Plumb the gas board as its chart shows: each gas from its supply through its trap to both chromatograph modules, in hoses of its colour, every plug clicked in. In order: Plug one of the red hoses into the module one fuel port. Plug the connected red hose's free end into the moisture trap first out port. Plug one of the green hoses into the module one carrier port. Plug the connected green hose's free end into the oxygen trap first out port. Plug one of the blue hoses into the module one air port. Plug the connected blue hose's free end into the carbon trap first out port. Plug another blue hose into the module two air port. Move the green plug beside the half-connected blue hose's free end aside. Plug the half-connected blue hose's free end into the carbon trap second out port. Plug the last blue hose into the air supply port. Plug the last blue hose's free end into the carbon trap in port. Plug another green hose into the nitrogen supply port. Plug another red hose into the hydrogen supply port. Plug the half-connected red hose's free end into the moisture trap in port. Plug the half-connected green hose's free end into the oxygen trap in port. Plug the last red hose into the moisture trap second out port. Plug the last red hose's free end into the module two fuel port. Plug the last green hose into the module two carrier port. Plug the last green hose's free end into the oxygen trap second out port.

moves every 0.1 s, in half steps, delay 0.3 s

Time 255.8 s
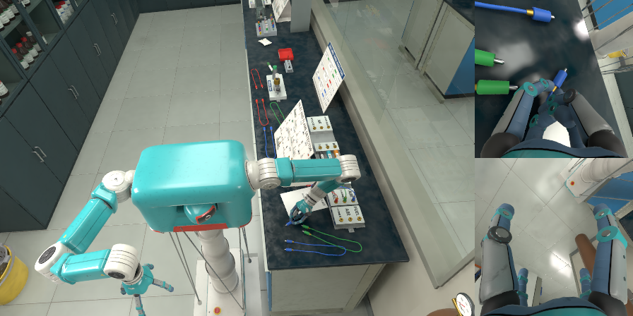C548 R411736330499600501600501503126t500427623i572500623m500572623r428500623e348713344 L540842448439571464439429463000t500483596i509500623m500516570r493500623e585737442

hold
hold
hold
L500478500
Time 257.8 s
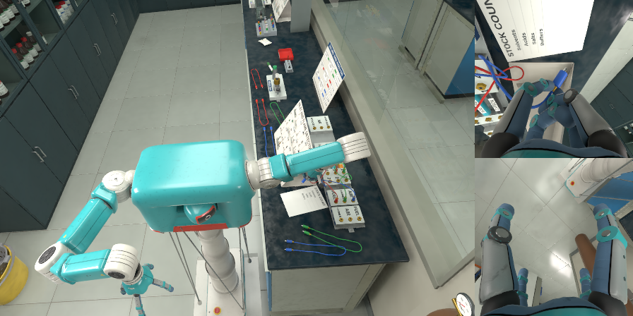C548 R411736330499600501600501503126t500427623i572500623m500572623r428500623e348713344 L565807491473592530443510418000t500483596i509500623m500516570r493500623e583699435

L568472520528490470500
L565476532528490464500
L559482546530490460500
L545492558526490463500
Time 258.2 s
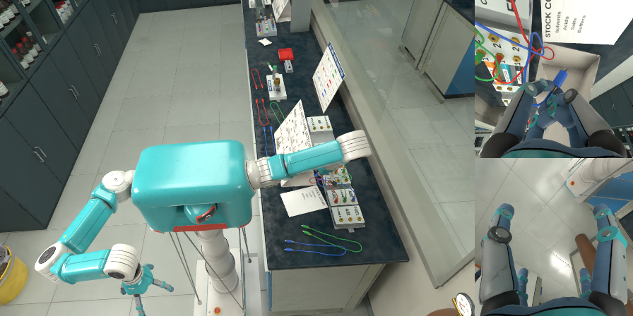C548 R411736330499600501600501503126t500427623i572500623m500572623r428500623e348713344 L580801494489588546453536420000t500483596i509500623m500516569r493500623e581694430

L532504563523492466500
L525532558519496469500
L520560556516496472500
L513572542510498482500
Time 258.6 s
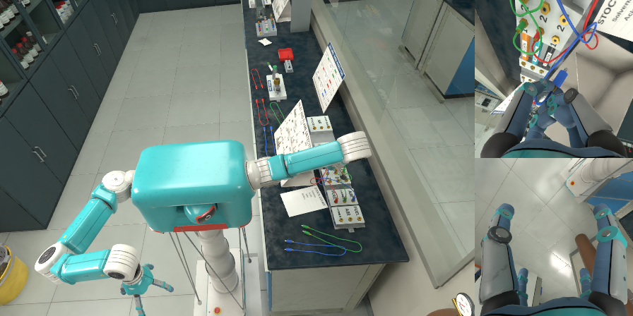C548 R411736330499600501600501503126t500427623i572500623m500572623r428500623e348713344 L591799506508578563472562427000t500483597i509500623m500517569r493500623e582697433

L509572521503500493500
L503560508
L499546502
L499524502
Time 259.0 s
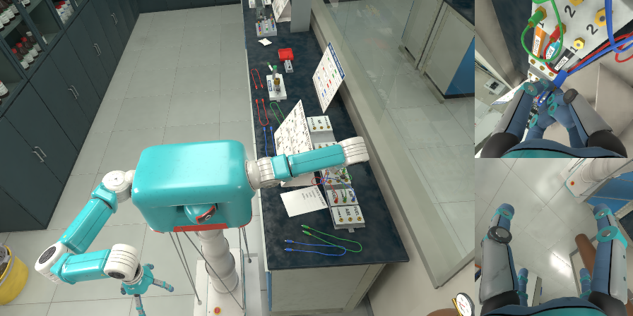C548 R412736330499600501600501503126t500427623i572500623m500572623r428500623e348714344 L595813515517571568483571431000t500483596i509500623m500516570r493500623e586714441

L500508500
hold
hold
hold
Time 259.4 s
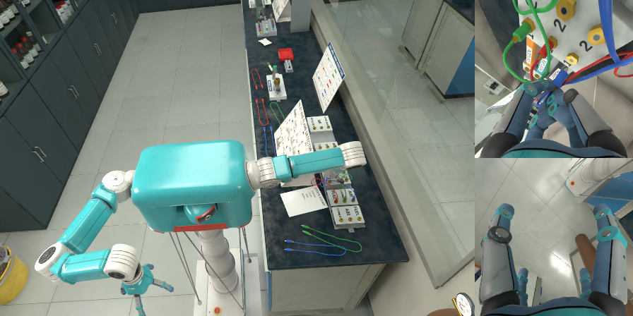C548 R411736330499600501600501503126t500427623i572500623m500572623r428500623e348713344 L595820515517571568483571431000t500483596i509500623m500517569r493500623e586720443

L499498502
hold
L500502500503500499500
L500506500504500500500
L500510500504500500500
L500510500505500498500
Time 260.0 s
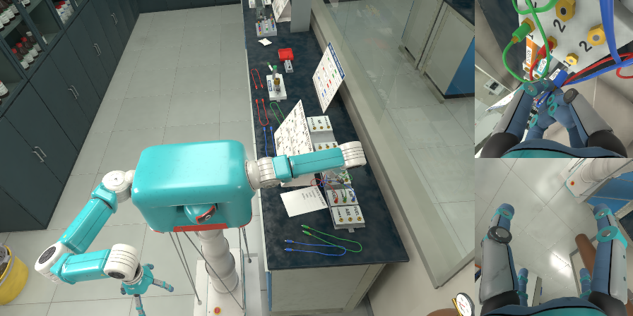C548 R411736330499600501600501503126t500427623i572500623m500572623r428500623e348713344 L595820515518570569484571432000t500483596i509500623m500516570r493500623e586720443

L500512500
L499512502
L500510500
L500508500
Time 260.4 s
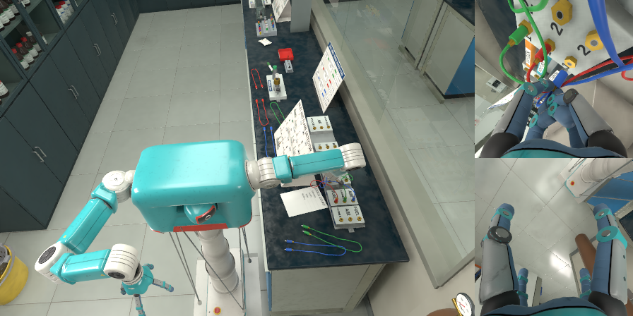C548 R411736330499600501600501503126t500427623i572500623m500572623r428500623e348713344 L595823515518568571484573434000t500483596i509500623m500516569r493500623e586723443

L500504500
hold
hold
L499506497
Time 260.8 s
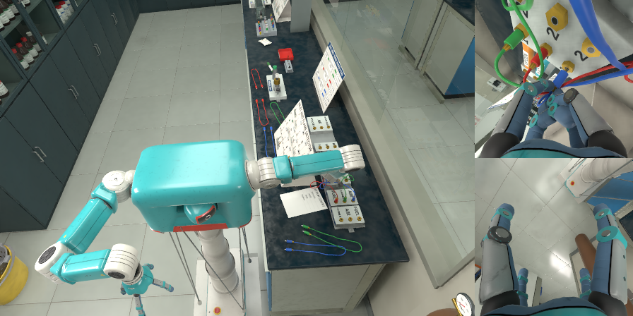C548 R411736330499600501600501503126t500427623i572500623m500572623r428500623e348713344 L595825516518568571484574434000t500483597i509500623m500517569r493500623e586725444

L499510497
L499512497
L498514495i497500500r501500500
L498518495i495500500
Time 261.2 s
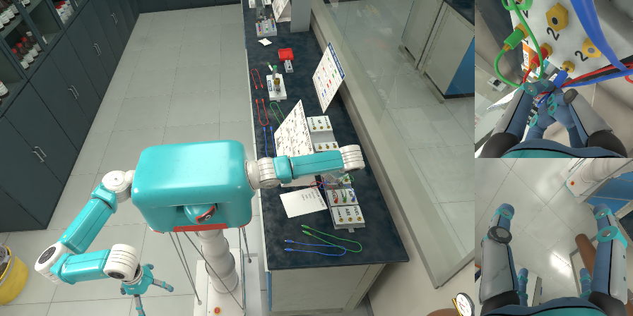C548 R411736330499600501600501503126t500427623i572500623m500572623r428500623e348713344 L595825516518567572484574435000t500483596i509500623m500516570r493500623e586725444

L498520495i493500499
L499522493i492500498r502500499
L497524492i491500496r503500498
L497526492r505500497
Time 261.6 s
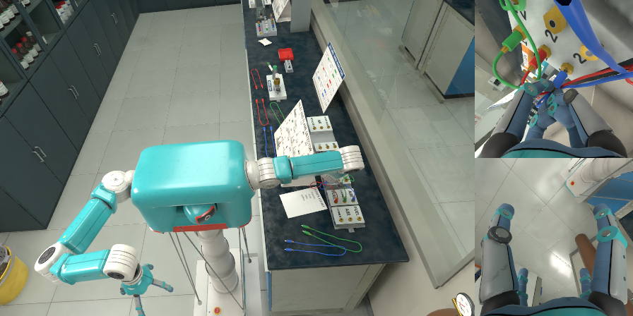C548 R411736330499600501600501503126t500427623i572500623m500572623r428500623e348713344 L595826515519566572485575435000t500483596i508500624m500516569r492500624e586726444

hold
hold
hold
L499524493
